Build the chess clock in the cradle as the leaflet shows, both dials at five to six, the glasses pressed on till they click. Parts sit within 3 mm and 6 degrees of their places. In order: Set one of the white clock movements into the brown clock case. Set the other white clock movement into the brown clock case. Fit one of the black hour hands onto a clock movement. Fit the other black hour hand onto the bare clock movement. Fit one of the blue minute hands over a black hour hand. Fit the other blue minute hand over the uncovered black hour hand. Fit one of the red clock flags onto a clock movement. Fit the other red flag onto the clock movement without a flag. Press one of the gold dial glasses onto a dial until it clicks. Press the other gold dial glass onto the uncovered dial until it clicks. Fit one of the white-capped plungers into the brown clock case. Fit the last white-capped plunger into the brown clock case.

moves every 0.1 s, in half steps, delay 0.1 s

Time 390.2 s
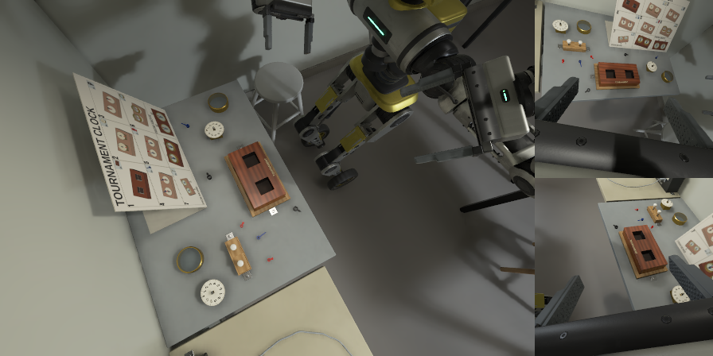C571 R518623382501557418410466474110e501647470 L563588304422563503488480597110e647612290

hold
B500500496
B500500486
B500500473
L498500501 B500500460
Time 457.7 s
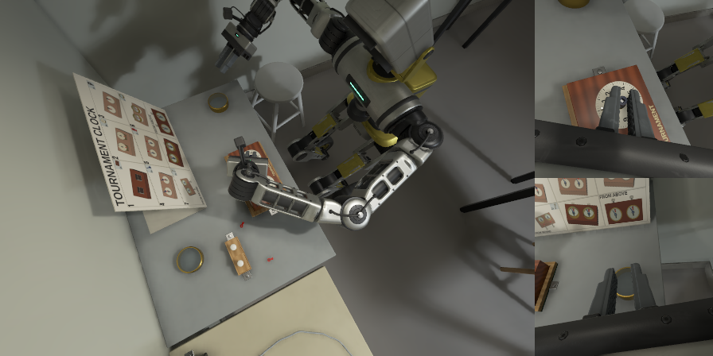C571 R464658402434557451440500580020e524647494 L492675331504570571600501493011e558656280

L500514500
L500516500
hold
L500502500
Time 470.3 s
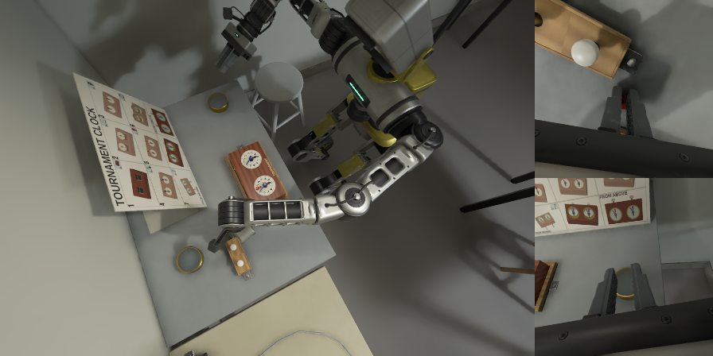C571 R464658401434557451440500580020e524647494 L483692275500600500437500578008e554643285

L501416525500522500500
L502416553500528500500
L501428582500532500500
L502450602500536500500
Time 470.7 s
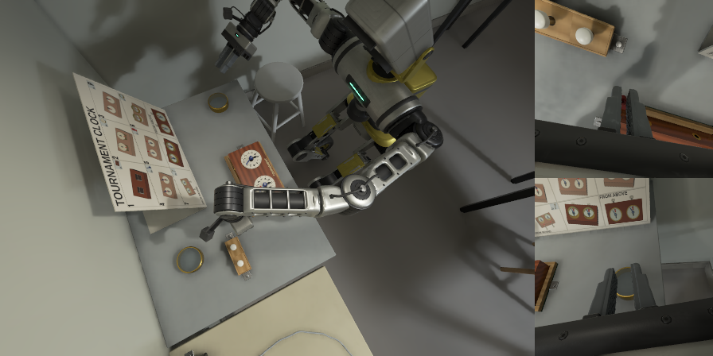C571 R464658401434557451440500580020e524647494 L483675284500600500452500588008e553634288

L504472613500538500500
L501492617500536500500
L500502615502534499500
L501512605502530499500
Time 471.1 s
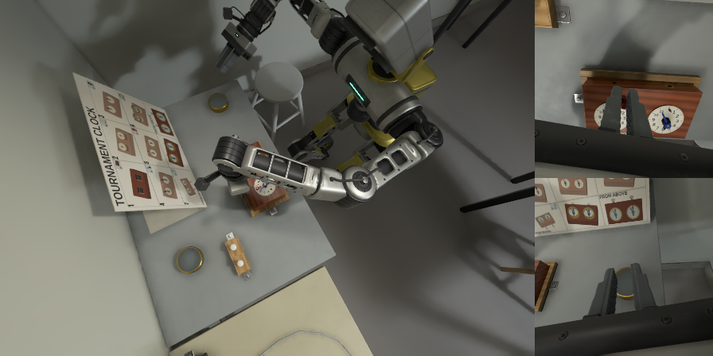C571 R464658402434557451440500580020e524647494 L483669308499600499477501597008e551632292

L503518589500526500500
L501522563500518500500
L500524538500512500500e493504511
L501518516
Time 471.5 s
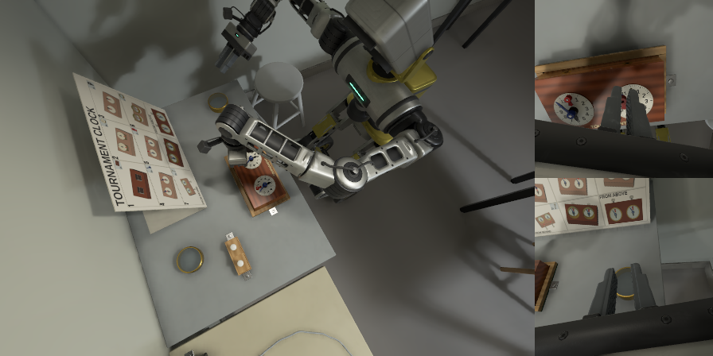C571 R464658402434557451440500580020e524647494 L484673325500600499494501600008e548634297

hold
L500500500
hold
L500500500
L500506500502500499500
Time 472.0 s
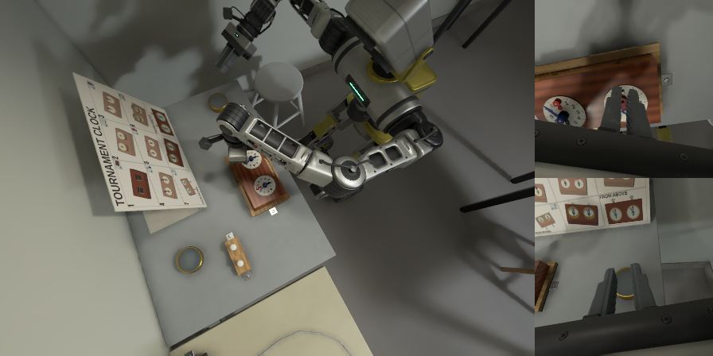C571 R464658402434557451440500580020e524647494 L484675327500600499496501600008e548634297

L501514502
L501516502
L500514500
L500512500
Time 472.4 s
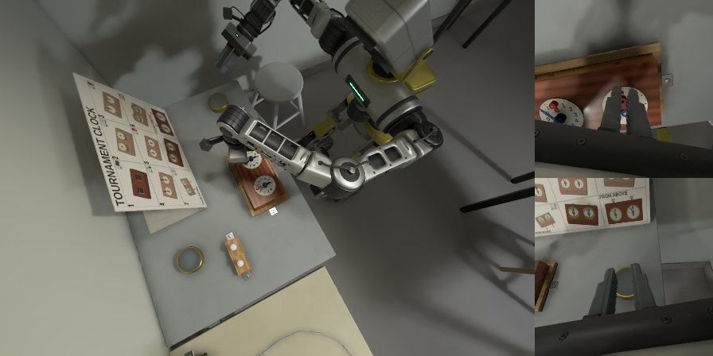C571 R464658402434557451440500580020e524647494 L484677327500600500496500600008e548635296

L500510500
L502508499
L502506499
L500506500
